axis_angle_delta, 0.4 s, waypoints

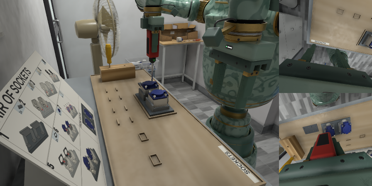R 429 -72 1070, 1 0 -100, -1 100 0, 42. L 408 340 1051, 0 -1 -100, 1 -100 1, 62. Base. Camera 699 623 1236, -26 -86 -44, -95 30 -2

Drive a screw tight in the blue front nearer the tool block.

right position: 0.0 0.0 -1.0; rotation: 0.52 0.85 -0.01 0.3; gripper: 3.2
left position: 0.1 0.0 0.0
